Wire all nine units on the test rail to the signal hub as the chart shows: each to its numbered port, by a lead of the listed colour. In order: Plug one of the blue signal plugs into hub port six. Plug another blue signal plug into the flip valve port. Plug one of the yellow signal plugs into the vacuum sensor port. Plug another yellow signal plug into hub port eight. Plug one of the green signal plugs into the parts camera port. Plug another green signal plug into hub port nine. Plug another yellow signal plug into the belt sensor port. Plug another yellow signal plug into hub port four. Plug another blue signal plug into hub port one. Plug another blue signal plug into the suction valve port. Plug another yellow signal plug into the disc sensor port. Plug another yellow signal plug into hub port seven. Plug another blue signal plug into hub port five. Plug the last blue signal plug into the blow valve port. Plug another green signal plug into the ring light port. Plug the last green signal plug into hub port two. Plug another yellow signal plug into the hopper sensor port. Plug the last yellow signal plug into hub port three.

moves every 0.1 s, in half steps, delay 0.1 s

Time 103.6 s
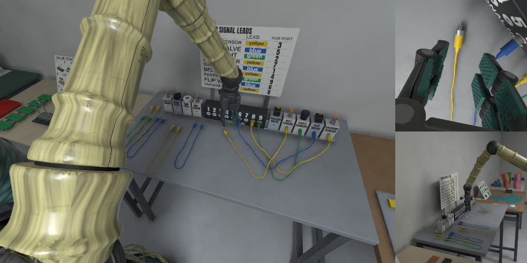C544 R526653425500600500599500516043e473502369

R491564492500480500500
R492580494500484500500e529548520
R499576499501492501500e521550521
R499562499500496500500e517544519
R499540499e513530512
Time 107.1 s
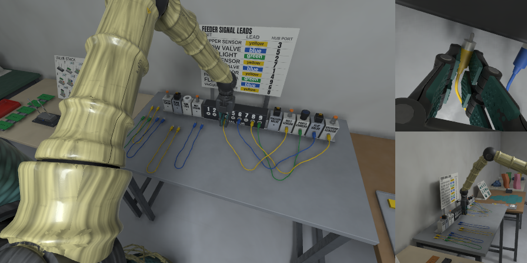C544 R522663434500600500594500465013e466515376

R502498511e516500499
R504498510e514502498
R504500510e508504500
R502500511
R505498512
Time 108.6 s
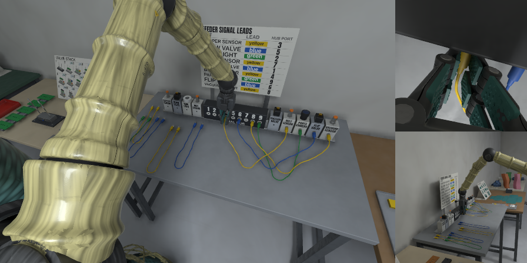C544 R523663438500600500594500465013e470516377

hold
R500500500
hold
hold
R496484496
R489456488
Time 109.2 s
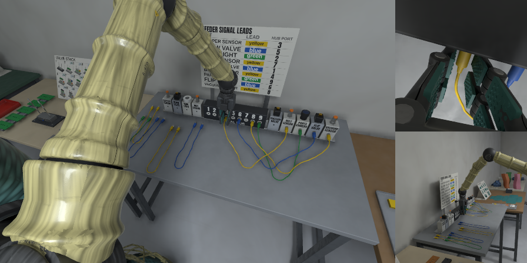C544 R523663438500600500594500465022e470516376

R465446488500500500520
R430458490e469450480
R405478499e476456479
R398492506e477466483
R408498505e487476488
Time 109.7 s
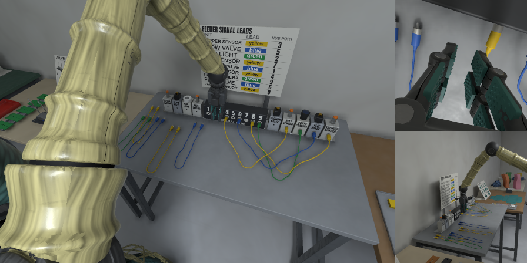C544 R510653436500600500594500465022e464504371

R425498506e495482491
R450500504e495490494
Re497498497
R496500501
hold
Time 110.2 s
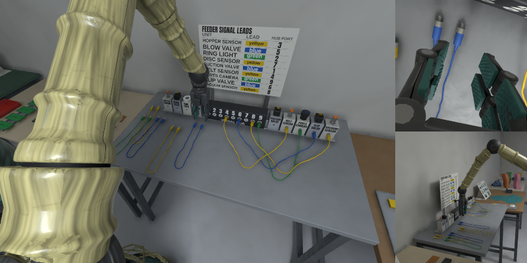C544 R493653437500600500594500465042e460501370

hold
R491530502500502500485
R487564506
R488582505
R494578503
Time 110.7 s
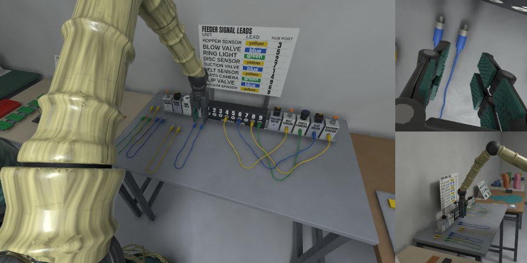C544 R492659437500600500593500464031e461505372

R499560499
R500540500
R500520500
hold
R499500499
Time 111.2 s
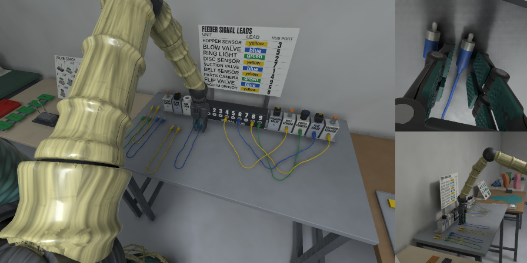C544 R491674438500600500593500464027e463516377

R499500499500500500473
hold
hold
hold
R500496500
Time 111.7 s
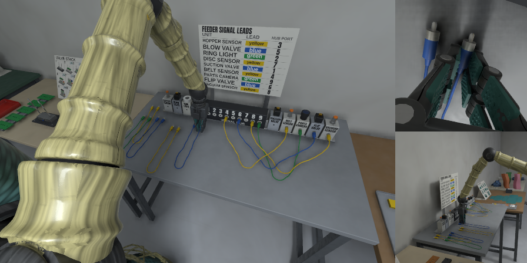C544 R491674438500600500593500464013e463516377

R503482500
R508466503
R519458510
R529460517
R529468517500498500500
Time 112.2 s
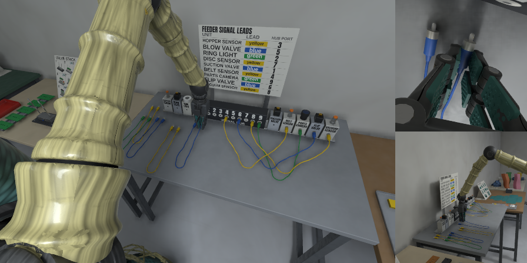C544 R493668439500600500593500464013e463512376

R522476513
R512486505
hold
hold
hold
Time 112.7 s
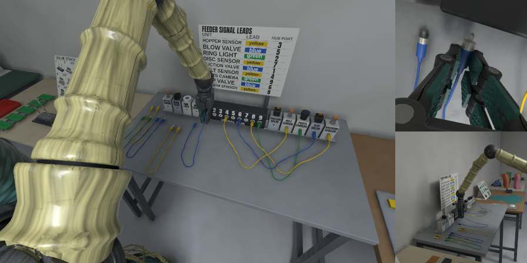C544 R498663441500600500594500465013e466510374

hold
hold
hold
hold
R500500503
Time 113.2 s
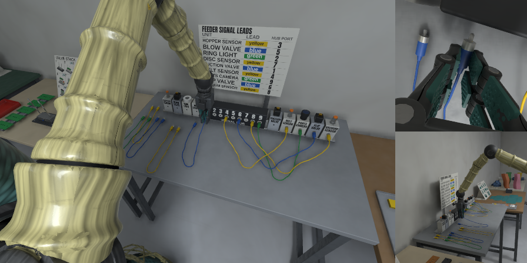C544 R498663441500600500594500465013e466510374

R500500508
R502500511
R502500511
R504500510
R504500510
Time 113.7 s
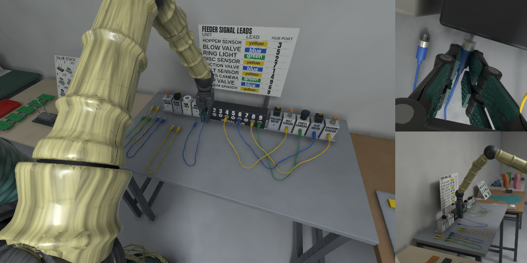C544 R498663444500600500594500465013e466511375

R504500510
R505498512
R505498512
R506498513
R505498514
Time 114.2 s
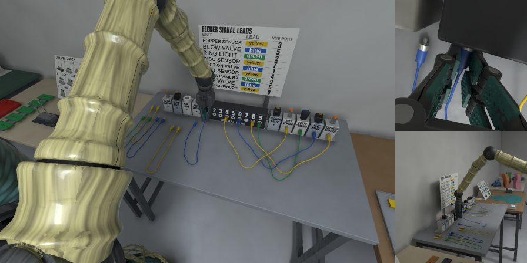C544 R499663446499600499594500465013e466513376

hold
R503498506
R500498497
hold
hold
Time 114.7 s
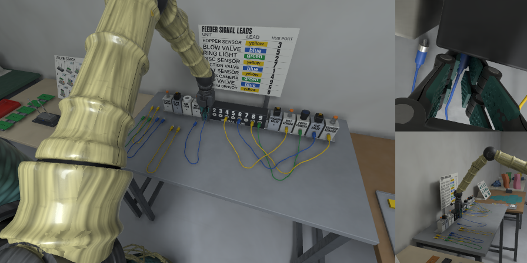C544 R499663447500600500594500465013e466514376

R499498499500500500515
R499498499500500500509
hold
hold
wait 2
R499494499
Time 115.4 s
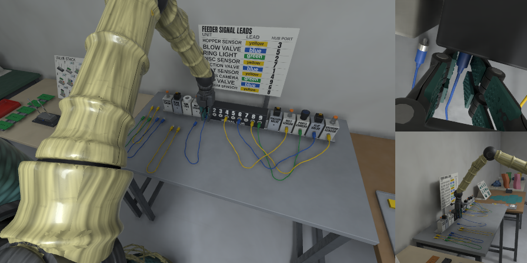C544 R499663447500600500594500465023e467513376

R496472493
R485452486500502500520
R456452483500510500500e469452480
R431466486500514500500e463460482
R431484492500514500500e471474488
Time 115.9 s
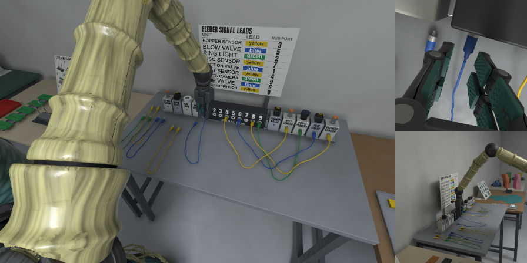C544 R495655444500600500592500462041e463506372

R448496496499510499500e483486493
R472498498499506501500
hold
hold
R500500500500500500500
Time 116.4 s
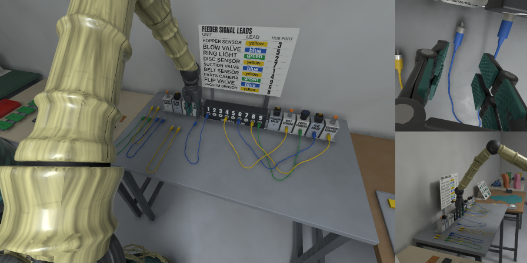C544 R484653443500600500589500454042e459502371

R499508501500500500485
R493534504e518524511
R488562508500502500500e523544523
R493578507e514556528
R496576504e508556527
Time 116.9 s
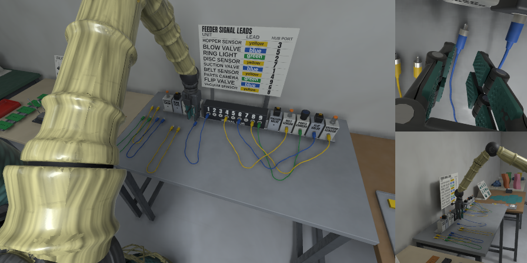C544 R482660444500600500589500454027e461507373

R497560500e506544522
R500538500e504530513
R500518500e503514506
hold
R500498500
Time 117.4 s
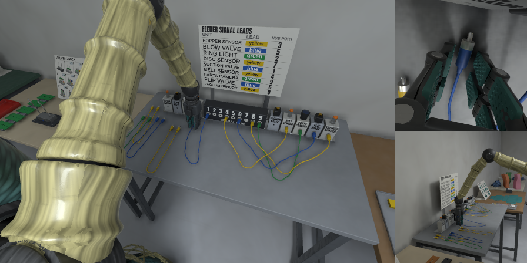C544 R482674444500600500589500454027e463517378

R499500499500500500473
hold
hold
hold
R501494499
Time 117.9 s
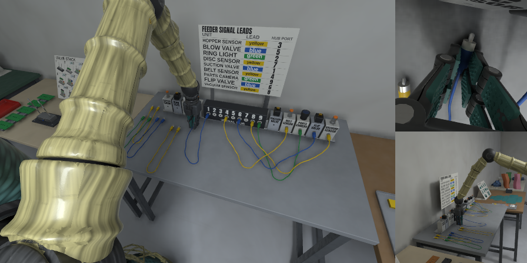C544 R482674444500600500589500454013e463517378

R506470497
R514444495
R529424490500498500500
R546424483500496500500
R572454476500496500500
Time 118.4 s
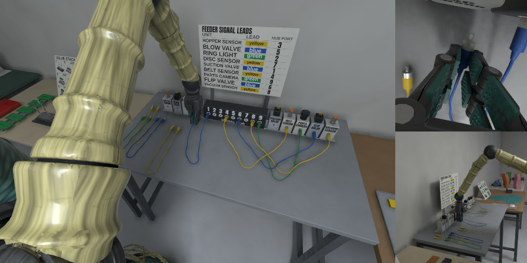C544 R485663443500600500589500454013e465509374

R591486470
R600500467499496501500
R600500467
R597498467499498499500
R597498467500496497500
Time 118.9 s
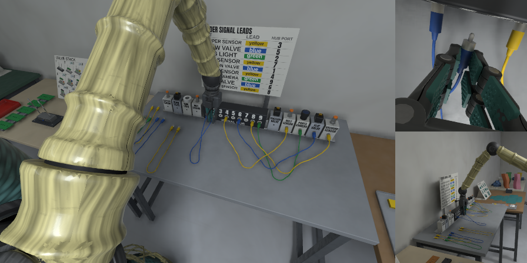C544 R509658435499600500590501457013e482504367

R597500467
R598500466500498500500
R598498466500496500500
R597498467
R598498469
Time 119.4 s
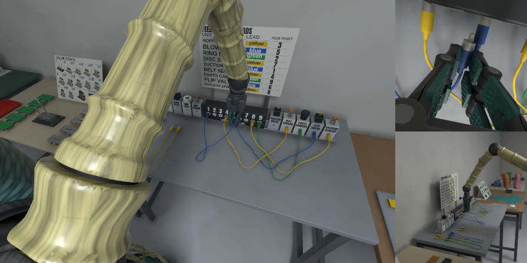C544 R536657426499600500592500460013e501505361

R598500469499496499500
R597500467
R597502467501498499500
R595510469501498499500
R584518471500496500500
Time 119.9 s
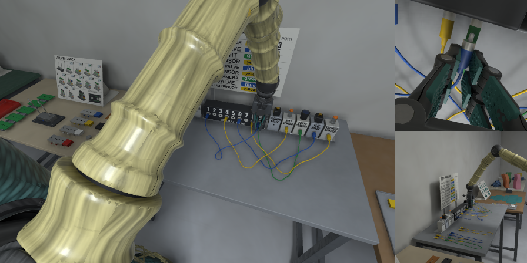C544 R563657417500600500593500463013e518508352

R564524478
R542522487
R519512494
hold
hold
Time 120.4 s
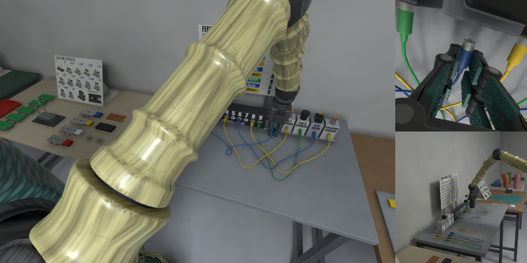C544 R578663412499600500593501464013e528515348

hold
hold
R500500503
R500500506
R501500510
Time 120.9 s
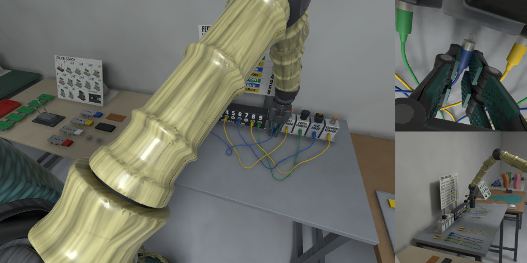C544 R578663412500600500593500464013e528516349

R499500511
R502498511
R502498511
R502498511
R504498510
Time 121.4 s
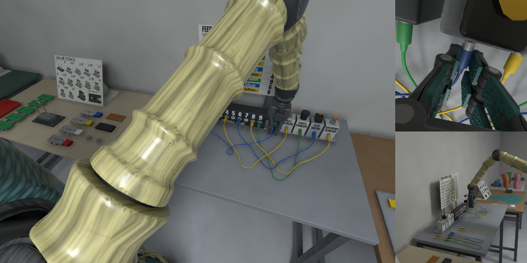C544 R579663415499600500593500464013e528517350

R505498512
R506498513501500499500
R506498513
R506498513
R503498506
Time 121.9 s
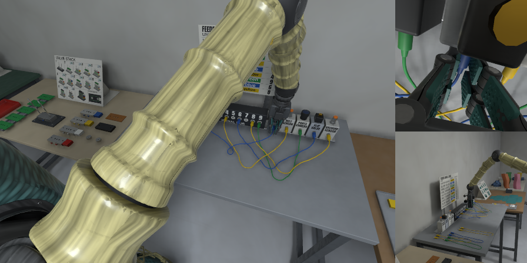C544 R579663417499600499594500465013e528519351

R500498497
hold
hold
R499498499500500500514
R499498499500500500509
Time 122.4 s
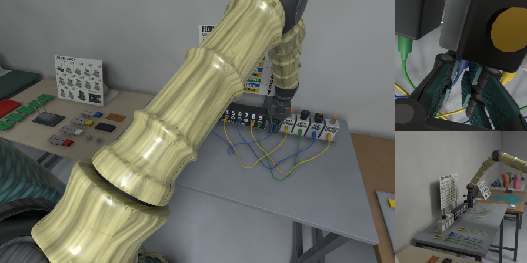C544 R580663417500600500594500465013e528519351

hold
hold
R497488497
R492462491
R471446488500500500520
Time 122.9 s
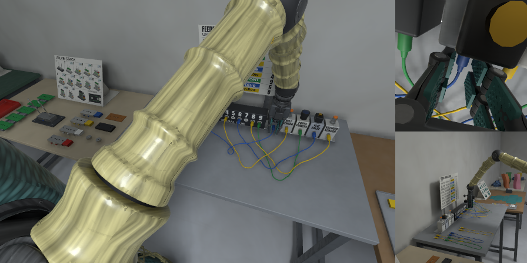C544 R580662417500600500594500465022e528518350

R435452496
R408472508
R397488514
R396498515
R399500515
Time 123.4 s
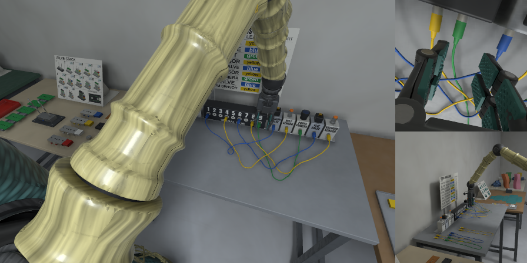C544 R562653417500600500594500465042e517505351

R399500515500500500500
R396498515
R394498517
R396500515
R399500516
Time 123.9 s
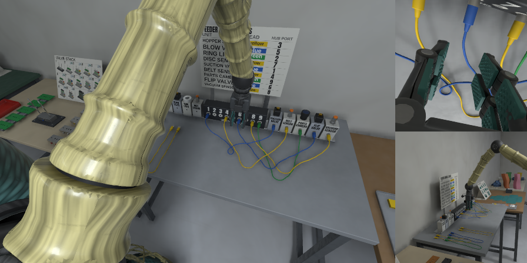C544 R534653421500600500593500464042e500499357

R399500516
R397498517
R396498518
R397498514
R397500514
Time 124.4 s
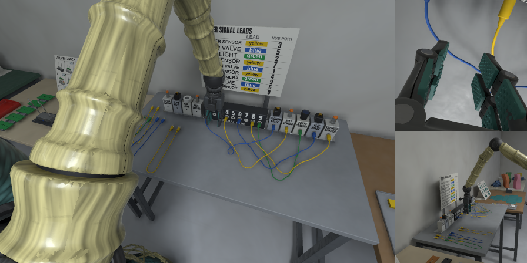C544 R506653426500600500593500464042e481495362

R399500516
R397500517
R399500516e423500510
R399500516e426502507
R409500515e453502504
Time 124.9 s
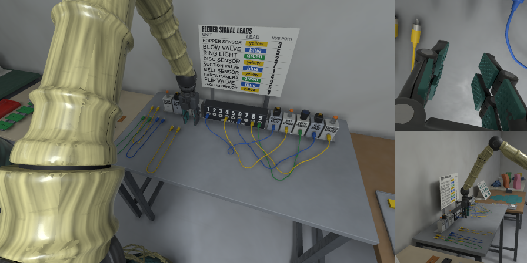C544 R478653431500600500593500464042e461494366

R427500511e480500502
R454500506e496500501
R480500502e503500500
hold
hold
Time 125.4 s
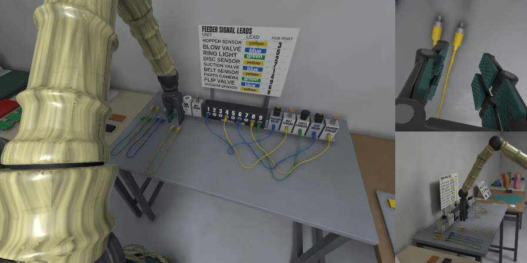C544 R461653433500600500593500464042e453495366

hold
hold
hold
R501498501
hold
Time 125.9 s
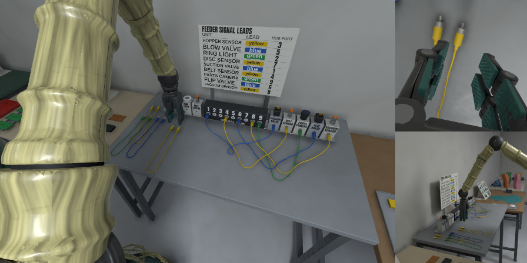C544 R461653433500600500593500465042e454495366

hold
hold
R493532501500500500485
R487564504
R488580505
R494578505
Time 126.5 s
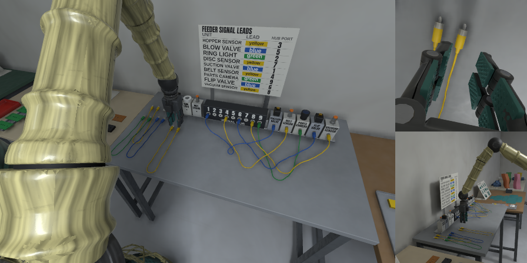C544 R460660433500600500593500465027e454500370

R497562500
R499542499
R500520500
hold
hold
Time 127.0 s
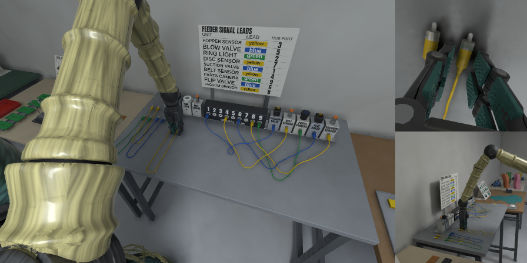C544 R459674434500600500594500465027e454511376

R500498497500500500473
hold
hold
hold
R501496501
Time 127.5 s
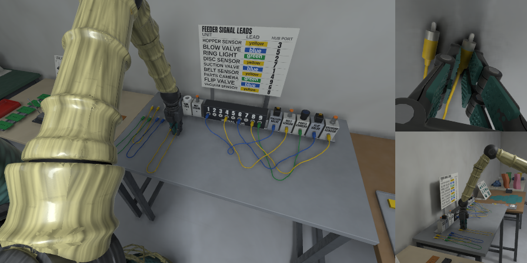C544 R459674434500600500594500465013e454511376

R508480506
R522462513
R544456525
R563462538
R573470545
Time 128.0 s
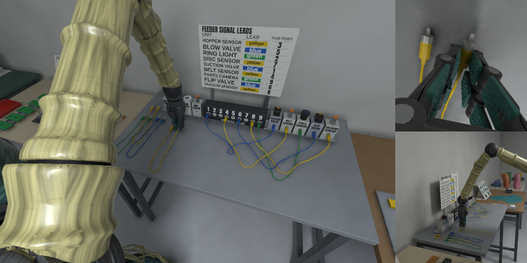C544 R464667437500600500594500465013e457507374

R571478544
R558490534
R543498524
R522502513
hold
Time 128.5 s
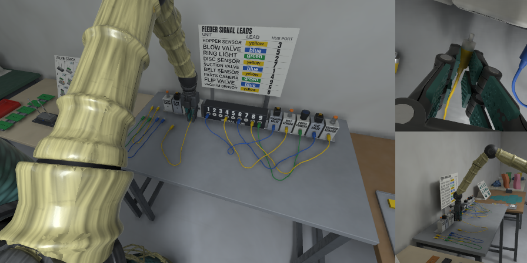C544 R481663447500600500594500465013e468510374

hold
hold
hold
hold
hold
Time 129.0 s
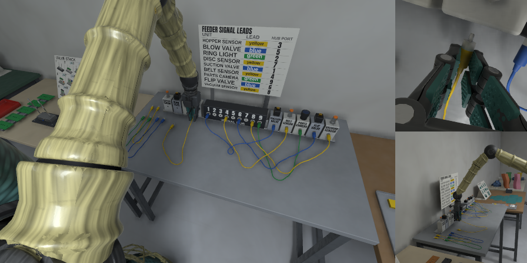C544 R482663447500600500594500465013e468510374

R500498500
hold
hold
R500500503
R500500508
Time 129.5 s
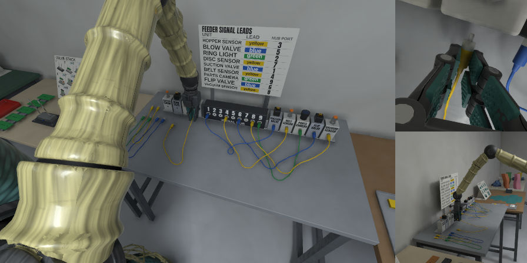C544 R482663447500600500594500465013e468510374

R501500510
R502500511
R502500511
R504498510
R504498510
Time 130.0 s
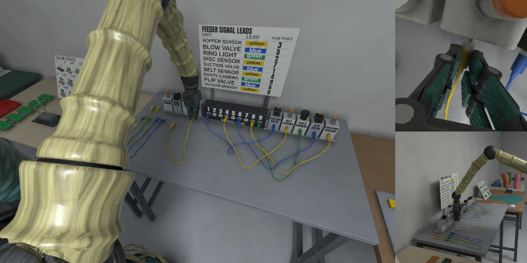C544 R483663450500600500594500465013e469512375

R505498512
R505500512
R506500513
R508500515
R508500515
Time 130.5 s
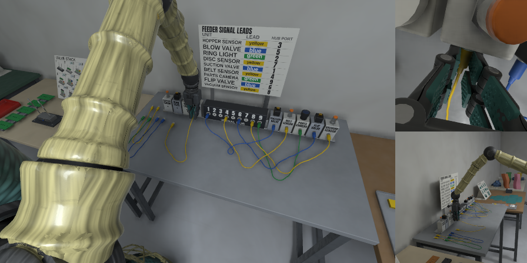C544 R483663452499600499594500465013e469514376

R505500506
R501500499
hold
hold
hold
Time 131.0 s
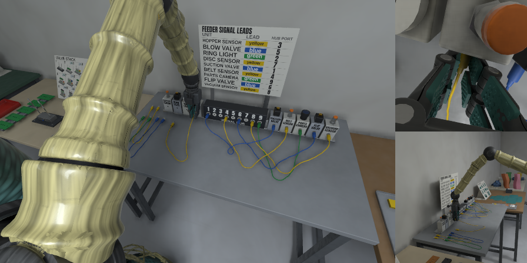C544 R483663453500600500594500465013e469513376

hold
hold
hold
hold
hold
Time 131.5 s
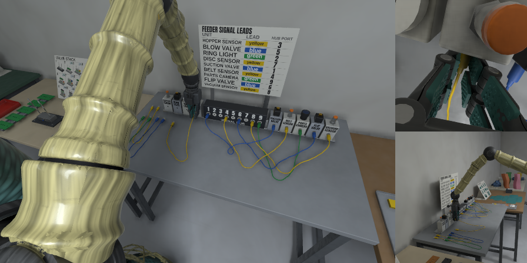C544 R483663453500600500594500465013e469514376

hold
hold
hold
hold
hold
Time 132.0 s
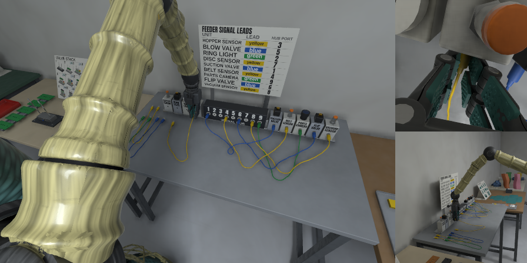C544 R483663453500600500594500465013e469514376

hold
hold
hold
hold
hold
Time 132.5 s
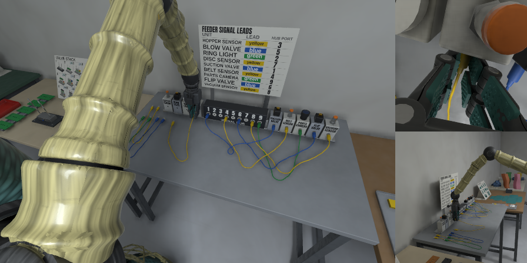C544 R483663453500600500594500465013e469514376

hold
hold
hold
hold
hold
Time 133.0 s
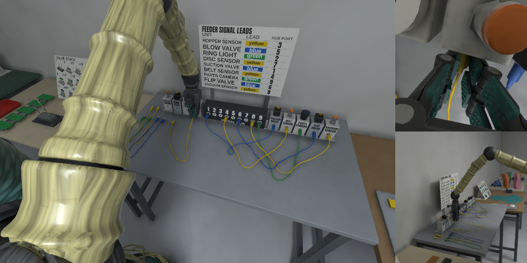C544 R483663453500600500594500465013e469514376

hold
R501498499500502500514
R501498499500502500509
hold
hold
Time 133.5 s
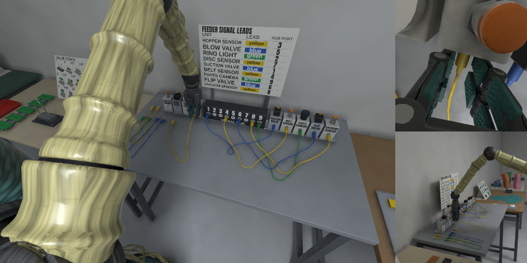C544 R484663453499600500593500464023e469513375

hold
R493478493
R487450485500498500520
R456446483500494500500
R419464484500490500500
